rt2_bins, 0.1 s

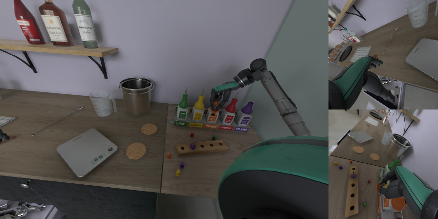R 348 -537 188, -10 17 -98, 87 50 0, 0, tips 15 38 124, 16 57 125, 6 44 63, -10 42 57, -22 41 51. L 572 207 154, 0 0 -100, -100 0 0, 96, tips 15 12 123, 21 -106 124, 4 -106 125, -13 -107 122, -28 -104 102. Base. Head -36 29. Camera 122 -53 474, 66 -51 -56, -58 -81 6

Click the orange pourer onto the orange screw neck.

0 135 115 140 128 128 128 254 128 128 128 128 128 128 128 129 127 127 129 127 128 129 127 128 128 128 128 128 128 0 128 128 128 128 128 128 128 128 128 128 128 128 128 128 128 128 128 128 128 128
